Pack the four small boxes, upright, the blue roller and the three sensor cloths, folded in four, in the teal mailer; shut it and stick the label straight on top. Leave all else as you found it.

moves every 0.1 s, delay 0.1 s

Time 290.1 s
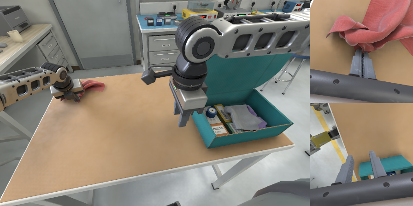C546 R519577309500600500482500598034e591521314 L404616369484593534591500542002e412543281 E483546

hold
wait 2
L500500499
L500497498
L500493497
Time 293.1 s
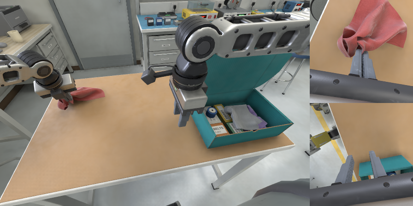C546 R519576309500600500482500598034e591521314 L410598351484593533591500542002e394527268 E483546

L511483489500505500500
L514479486500506500500e493485490
L515477486500506500500e494484490
L516477485500507500500e495485491
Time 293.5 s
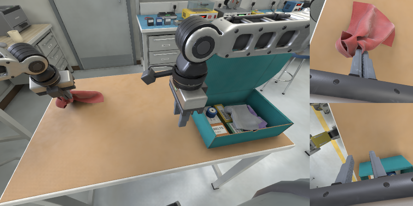C546 R519576309500600500482500598034e591521314 L416590346487593535594500535002e392522265 E483546

L516478485500507500500e495488491
L516478485499507500500
L516478485499507500500
L516477486500507500500
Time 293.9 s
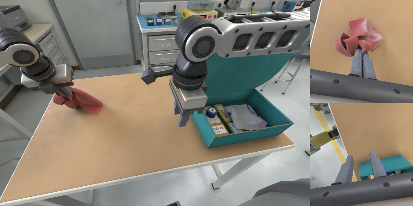C546 R519576309500600500482500598034e591521314 L423580340491593536597500525002e389517261 E483546

L515477486500508500500
L515477485499509500500
L515477486500511500500
L515476486500512500500
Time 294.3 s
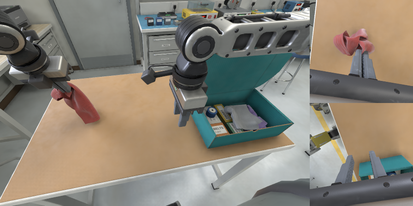C546 R519576309500600500482500598034e591521314 L429571334494593537599500514002e388512257 E483546

L515476486500513500500e498489491
L515476486500513500500e499489492
L515477486499513500500e499491493
L516476486499513500500
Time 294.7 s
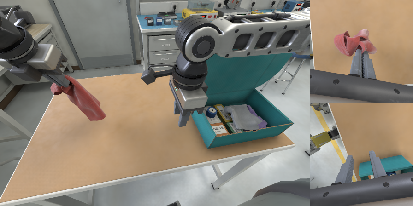C546 R519576309500600500482500598034e591521314 L436559327502593537600501492002e387508253 E483546

L516476485500513500500
L515476485500513499500
L515476486500513499500
L514478486499512500500
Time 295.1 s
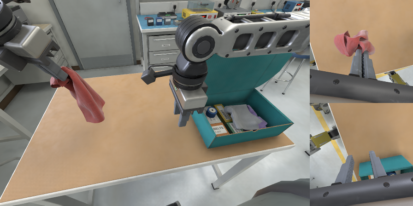C546 R519576309500600500482500598034e591521314 L443549321509593536597500475002e386505250 E483546

L512482489499510500500
L509487492500507500500
L504493496
L501498499500501500500
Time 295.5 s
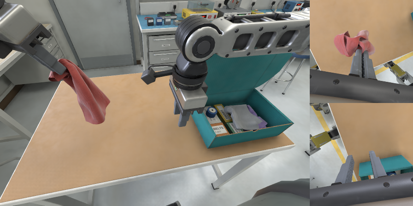C546 R519576309500600500482500598034e591521314 L448541316515593534592500460002e387502249 E483546

hold
hold
hold
hold
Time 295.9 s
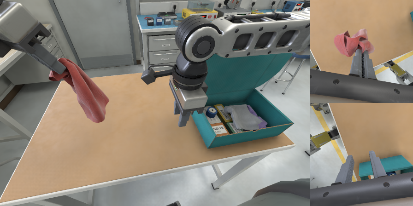C546 R519576309500600500482500598034e591521314 L448541316515593534592500460002e387502249 E483546

hold
hold
hold
hold
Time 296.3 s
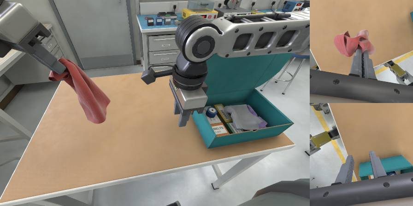C546 R519576309500600500482500598034e591521314 L448541316515593534592500460002e387502249 E483546

hold
hold
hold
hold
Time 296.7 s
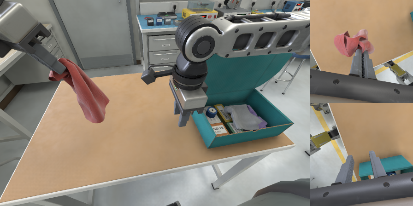C546 R519576309500600500482500598034e591521314 L448541316515593534592500460002e387502249 E483546

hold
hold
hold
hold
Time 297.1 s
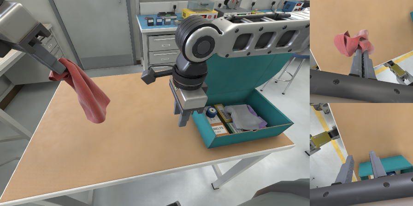C546 R519576309500600500482500598034e591521314 L448541316515593534592500460002e387502249 E483546

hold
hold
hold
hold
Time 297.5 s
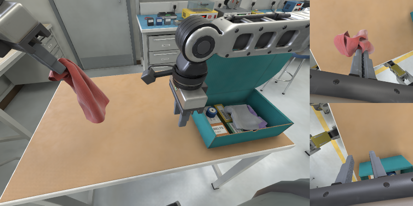C546 R519576309500600500482500598034e591521314 L448541316515593534592500460002e387502249 E483546

R501500500 L502501499500504501500
L504503497500507501500
R503500499 L506505495499511502500e500500501
R504500499 L506505495499514502500e501500502
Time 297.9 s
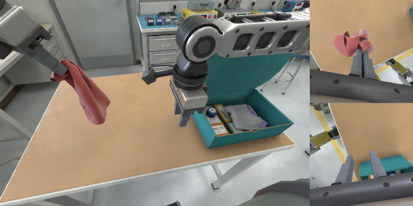C546 R519576309500600500482500598034e591521313 L449541315516593533589501455002e387503250 E483546

R504500499 L507506495499515503500
R503500499 L508507494499515503500
R503500499 L508506494499515503500
R504500499 L507506494499515502500
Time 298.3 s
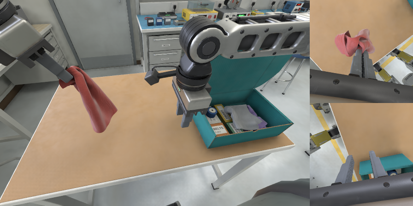C546 R521577308500600500482500598034e593521313 L452545312519594527575504434002e387504251 E483546

R504500499 L507506494499515502500
R504500499 L507506494499515503500
R504500499 L507506494499515503500
R503500499 L507506494498515503500
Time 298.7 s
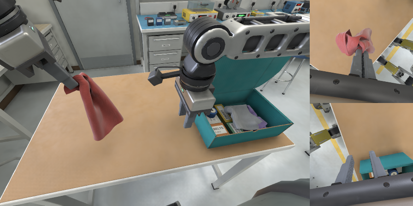C546 R523577308500600500482500598034e595521311 L456547310521596521558505419002e388505254 E483546

R503500499 L507506494498515502500
R504500499 L507506495499515502500e503501505
R504500499 L506506494499515503500e504499505
R504500499 L507506494499515503500
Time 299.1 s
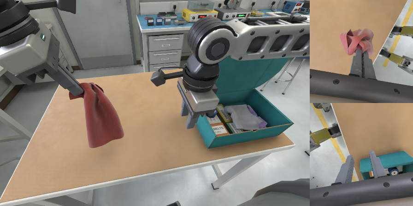C546 R524576307500600500482500598034e596521310 L459550307521597514537505407002e390506256 E483546

R503500499 L507507494499515502500
R503500499 L506506495499515502500
R504500499 L506506494499515503500
R504500499 L507506494499515503500
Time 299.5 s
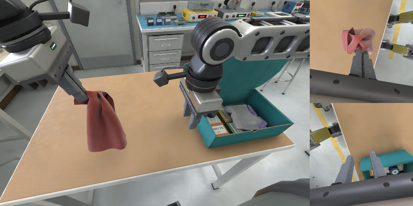C546 R526576307500600500482500598034e598522309 L462553305520598508515505401002e391508259 E483546

R504500499 L507506494499515503500
R503500499 L506506495499514502500
R503500499 L506506495499514502500e506499506
R504500499 L506506494499515503500
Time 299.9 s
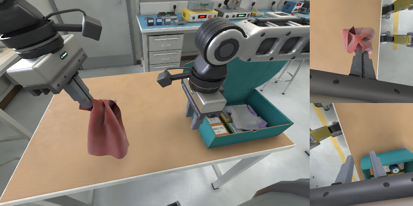C546 R527576307500600500482500598034e599522308 L464555302518598503495504400002e394509263 E483546

R504499499 L506505494499515503500
R503500499 L506506494499515503500
R503500499 L506507495499514502500
R503500499 L506508496499512502500
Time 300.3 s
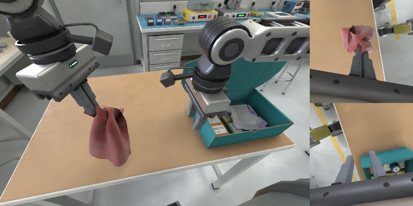C546 R529576306500600500482500598034e601522307 L467558300513599497470501405002e397509266 E483546

R502500499 L506511497
L506514498500502500500
L505516498
L504515500
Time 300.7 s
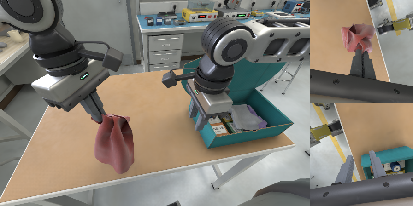C546 R530576306500600500482500598034e602522306 L470563298511599495461500408002e399511269 E483546

L501513508
L498511516
L497510520e504504505
L497509520e505502505
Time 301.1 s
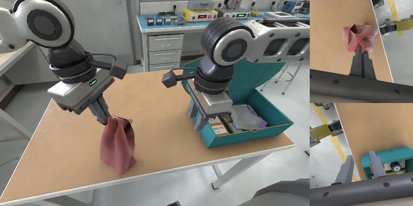C546 R530576306500600500482500598034e602522306 L470568302511599495462500408002e400514271 E483546

L496509519
L496510519
L496511519
L497511519
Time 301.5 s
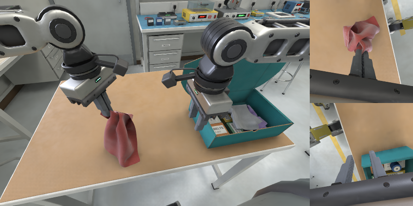C546 R530576306500600500482500598034e602523306 L468573310511599495462500408002e402517274 E483546

L497512518
L497513517
L497514516
L496514517
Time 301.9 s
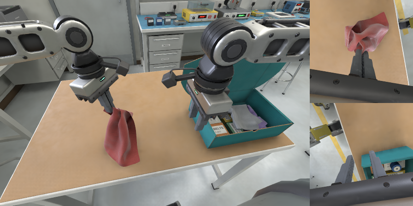C546 R530576306500600500482500598034e602522306 L467579319511599495462500408002e404520276 E483546

L497514517
L497514516
L497514516
L497514516e509504506
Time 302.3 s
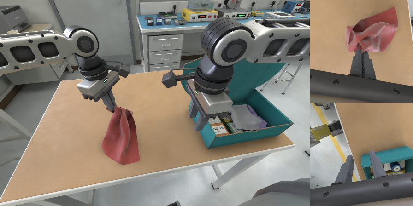C546 R530576306500600500482500598034e602522306 L465585327511599495462500408002e407524279 E483546

L497514516
L497515516
L497516515
L498517514
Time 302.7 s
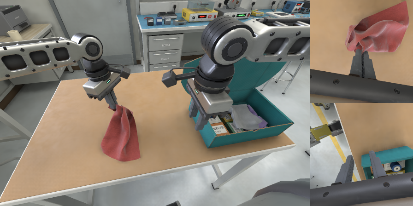C546 R530576306500600500482500598034e602522306 L464591333511599495462500408002e411527281 E483546

L498517514
L497517514
L497516514
L498516514
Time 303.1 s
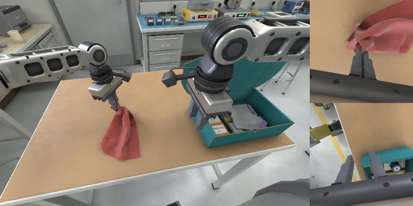C546 R530576306500600500482500598034e602522306 L463599340511599495462500408002e416532284 E483546

L498517514
L497516513
L498514511
L498511508
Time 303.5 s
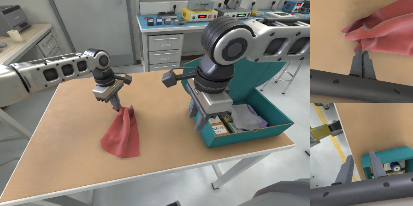C546 R530576306500600500482500598034e602522306 L462606345512599495462500408002e421537286 E483546

L499509506
L499506504
L500503502
hold
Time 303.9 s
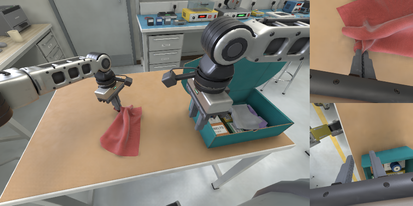C546 R530576306500600500482500598034e602522306 L461610348511599496462500408002e425540287 E483546

hold
hold
hold
R496502500500503500500e496496503
R491503499500508500500
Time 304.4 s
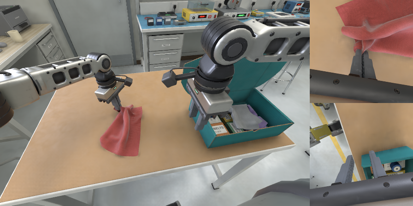C546 R529576306500600500483500598034e602522306 L461610348511599496462500408002e425540287 E483546

R487505498500513500500
R484508498500516500500
R482508498500518500500
R482508498500518500500
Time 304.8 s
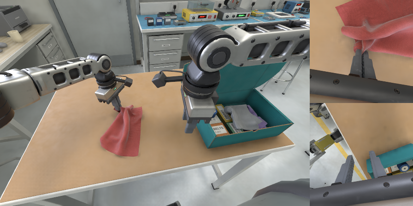C546 R523579305500600500503500600034e596522310 L461610348511599496462500408002e425540287 E483546

R482508498500518500500
R482507498500518500500
R482507498500518500500
R482508498500518500500
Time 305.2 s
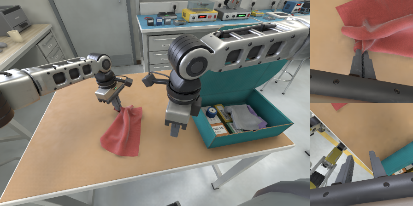C546 R515583304500600500531500595034e587522316 L461610348511599496462500408002e425540287 E483546

R483508498500518500500e481499508
R483507498500518501500
R482507498501518501500
R482508498500518500500
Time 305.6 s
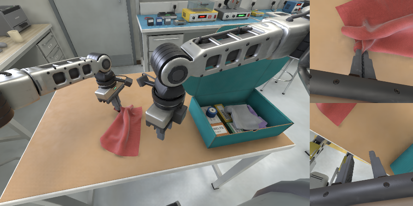C546 R507586303500600500556500583034e578522320 L461610348511599496462500408002e425540287 E483546

R482508498500518500500
R482508498500518500500
R482508498500518500500
R482508498500518500500
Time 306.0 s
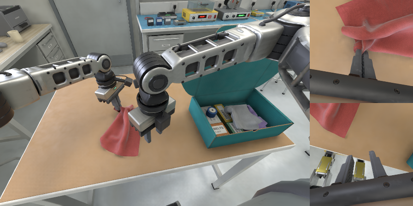C546 R499589302500600500577500564034e569524322 L461610348511599496462500408002e425540287 E483546

R483511499500518500500
R484514499500518500500
R484516499501517500500
R483518499501517500500
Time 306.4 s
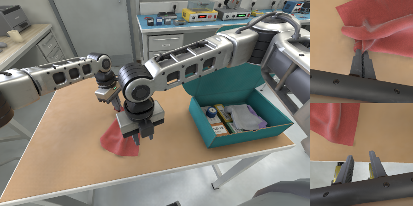C546 R492595302500600500591500540034e560527324 L461610348511599496462500408002e425540287 E483546

R483519500500518501500e482508501
R484519500500518501500e483509500 Le500499500
R484518500500518500500
R485518499500517500500
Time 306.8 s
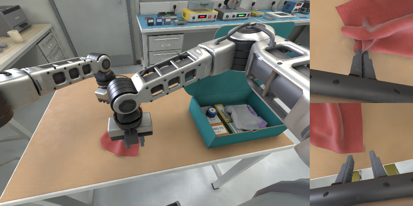C546 R485602302500600500598500518034e552532324 L461610348511599496462500408002e425540287 E483546

R489519500500512500500
R494520500500506500500
R498517500
R500512500
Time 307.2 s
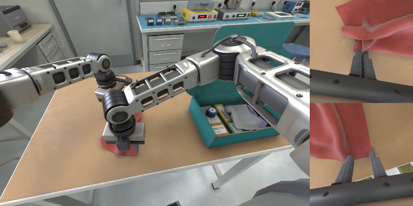C546 R480611301501600500600499499034e546538323 L461610348511599496462500408002e425540287 E483546

R500506500
R500502500
hold
hold
R500502500
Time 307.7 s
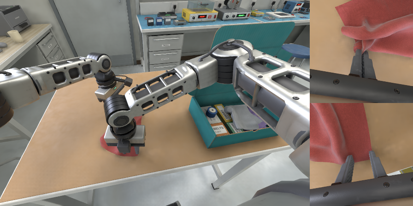C546 R480614301500600500600500499034e546540323 L461610348511599496462500408002e425540287 E483546

R500505500
R500506500
R500505500
R500503500
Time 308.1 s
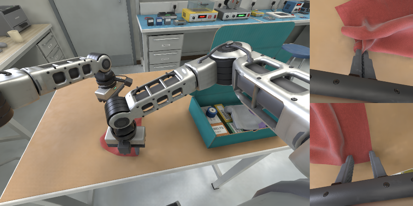C546 R480616301500600500600500499034e546541323 L461610348511599496462500408002e425540287 E483546

hold
R500503500500500500500
hold
R501503500500500500490 L499500500
R501503500500500500490 L496500500
R501503500500500499493 L492501501
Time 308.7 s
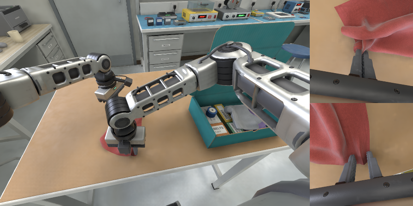C546 R480616302499600500600501499024e546541323 L461610348511599496462500408002e425540287 E483546

L486501501
R501503500500500500491 L482502500
L480502500
R501503500500500499495 L479502500
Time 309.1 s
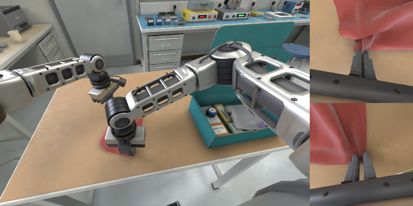C546 R480616302499600500600501499010e546541323 L456610348512599496462500408002e422540286 E483546

R501503500500500499495 L482502500
L486502500
L493501500
hold
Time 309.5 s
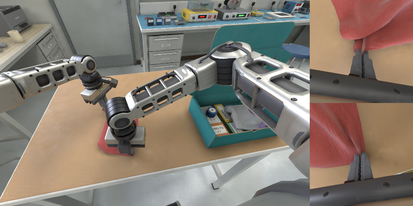C546 R480616302500600501600500499002e546541323 L448611348511599496462500408002e418541284 E483546

hold
L500500501500500500510
L500499501500500500506
L500499500500500500510
L500498500
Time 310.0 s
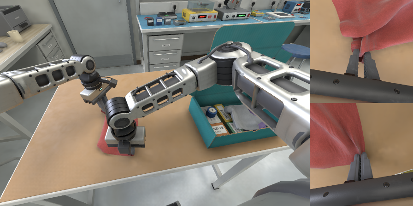C546 R480616302500600501600500499002e546541323 L447611348511599496462500408012e418541284 E483546

L500496500500500500510
L502490501500503501500e502489502
L505483501500506502505e503487502
L508478502501510502500e504487503
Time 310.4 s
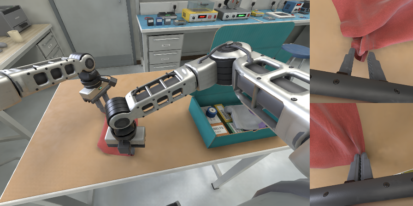C546 R480616302500600501600500499002e546541323 L447610348511599496461500408028e418539284 E483546

L510477502501513502500
L512484503502515502500
L513495503502516502500
L513500504501516502500
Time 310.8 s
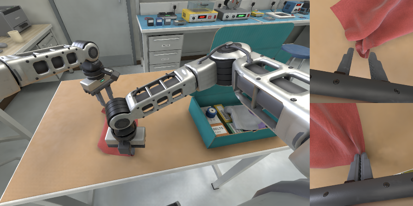C546 R480616302500600501600500499002e546541323 L452601349507600496444501417033e420534286 E483546

L513500504501517501500
L513500504501517501500
L513501504502516501500
L513501504502516501500
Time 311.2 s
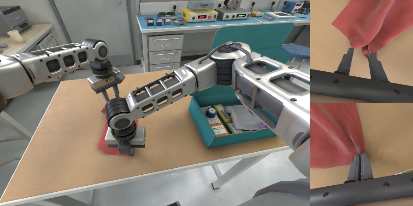C546 R480616302500600501600500499002e546541323 L457600351504600497427501432033e426535288 E483546

L513500504501517501500
L513500504501517501500
L513501504502516501500
L513503504502516501500
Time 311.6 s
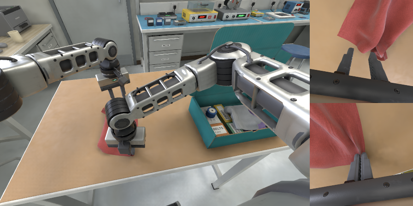C546 R480616302500600501600500499002e546541323 L463600352502600498412501453033e432535289 E483546

L514507504501517501500
L514513504500517501500
L514517503500516500500
L511516502500513500500
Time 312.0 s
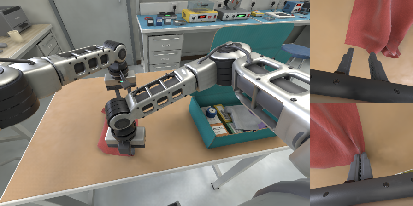C546 R480616302500600501600500499002e546541323 L470603354500600500402500481033e439538290 E483546

L508511502500509500500
L504506501500505500500
hold
L500500500
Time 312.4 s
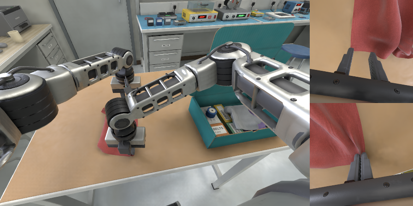C546 R480616302500600501600500499002e546541323 L473609355500600500400500495033e444541290 E483546

hold
hold
L500504501500498500500
L500509501500497500500
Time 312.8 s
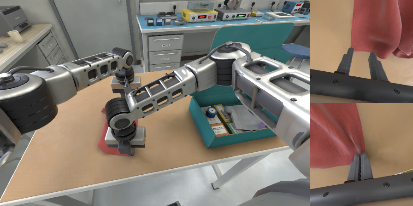C546 R480616302500600501600500499002e546541323 L473609355500600500400500495033e444541290 E483546

L501514500500496500500
L500517500500495500500
L500514500500496500500
L500510500
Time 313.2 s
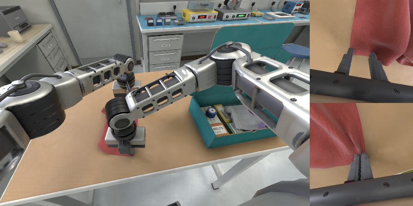C546 R480616302500600501600500499002e546541323 L473615355500600500401500489033e447544290 E483546

L500506500
L500504501
hold
hold
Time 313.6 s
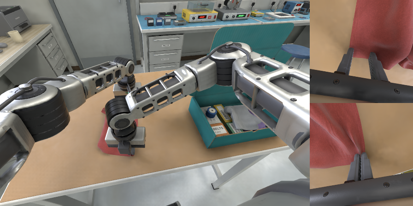C546 R480616302500600501600500499002e546541323 L474617355500600500401500488033e448546290 E483546

hold
L500503500500500500490
L500503500500500500490
hold
hold
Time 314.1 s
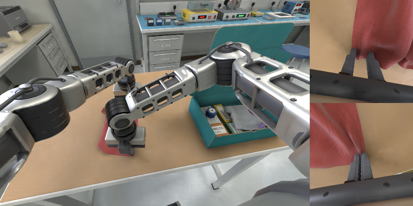C546 R480616302500600501600500499002e546541323 L474617355500600500401500488023e448546290 E483546

L500503499500500500493
hold
L499503500
hold
